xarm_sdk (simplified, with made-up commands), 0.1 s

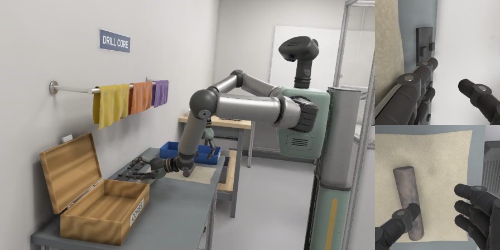R 475 -174 96, 0 0 -100, -100 -2 0, 44, tips 0 -32 145, 23 30 147, 0 30 147, -23 30 146. L 717 151 60, 94 1 -34, 34 0 94, 35, tips 0 36 142, 23 -9 155, 0 -17 157, -23 -9 155. Base. Camera 209 1459 534, 21 -96 -17, -97 -23 7
right.set_servo_cartesian([475.4, -173.5, 96.2, -179.9, 0.0, -88.7])
right.set_gripper_position(295)
right.move_thumb(0.0, -31.7, 144.7)
right.move_index(23.0, 29.9, 146.5)
right.move_middle(0.0, 29.8, 146.5)
right.move_ring(-23.0, 29.7, 146.4)
left.set_servo_cartesian([717.3, 150.7, 60.4, 109.6, -0.1, 90.9])
left.set_gripper_position(235)
left.move_thumb(0.0, 36.0, 142.4)
left.move_index(23.0, -8.9, 155.5)
left.move_middle(0.0, -16.6, 156.8)
left.move_ring(-23.0, -9.1, 155.4)
base.move(0.0, 0.0, 0.0)

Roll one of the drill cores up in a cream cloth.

right.set_servo_cartesian([475.3, -173.5, 96.1, -179.9, -0.1, -88.7])
right.set_gripper_position(297)
right.move_thumb(0.0, -31.8, 144.6)
right.move_index(23.0, 30.0, 146.5)
right.move_middle(0.0, 30.3, 146.4)
right.move_ring(-23.0, 29.8, 146.3)
left.set_servo_cartesian([717.3, 150.2, 56.0, 109.6, 0.0, 90.8])
left.set_gripper_position(239)
left.move_thumb(0.0, 36.4, 142.5)
left.move_index(23.0, -10.1, 155.0)
left.move_middle(0.0, -16.5, 156.8)
